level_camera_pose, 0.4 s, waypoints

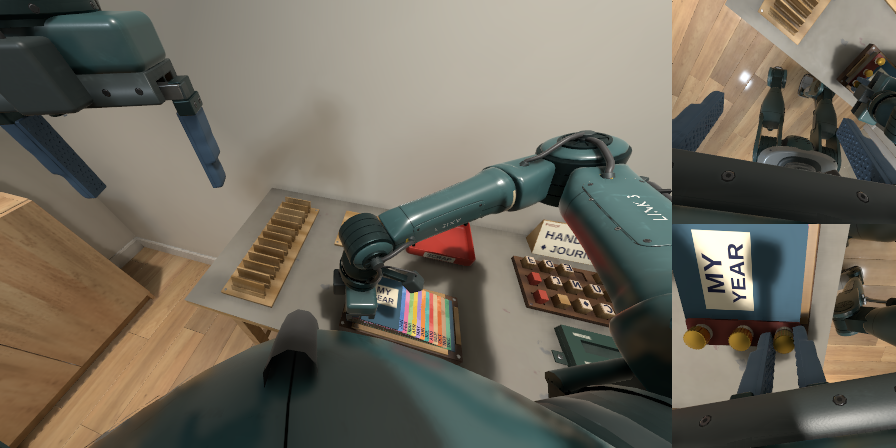R 41 448 195, 0 100 0, -1 0 -100, 19. L -184 132 189, 0 100 0, 99 0 14, 110. Base. Head -8 47. Camera 532, 0 73 69, 100 0 0
R510612299500600500499500400019 L454533297500600500599500514110 B500500500 E500500

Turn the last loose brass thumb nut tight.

R510612299500600500423500436011
